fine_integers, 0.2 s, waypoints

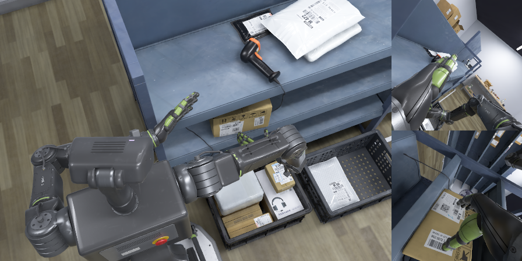R 299 -526 719, 97 -10 -24, 10 99 0, 96, tips 15 -10 124, 21 103 125, 4 105 126, -12 103 122, -28 101 104. L 225 -272 1115, -48 -88 -4, -87 48 -11, 30, tips 56 -104 74, 27 -144 97, 4 -153 102, -18 -145 97, -40 -123 85. Camera -346 -106 2211, 45 -12 -89, -35 -94 -5
29944,-52596,71917,904,18128,-752,9600,1500,-1031,12351,2083,10305,12482,369,10488,12553,-1231,10314,12155,-2774,10106,10405,22494,-27184,111492,7790,-14926,9041,2966,5583,-10385,7435,2706,-14365,9670,404,-15337,10199,-1781,-14486,9740,-4008,-12317,8463

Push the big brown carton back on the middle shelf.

25625,-52684,72928,882,18117,-740,9600,1499,-1144,12320,2079,10568,12445,378,10664,12560,-1231,10666,12200,-2812,10346,10253,22433,-27161,111480,7793,-14927,9041,2964,5591,-10380,7437,2693,-14298,9735,414,-15251,10273,-1756,-14429,9794,-3971,-12303,8501
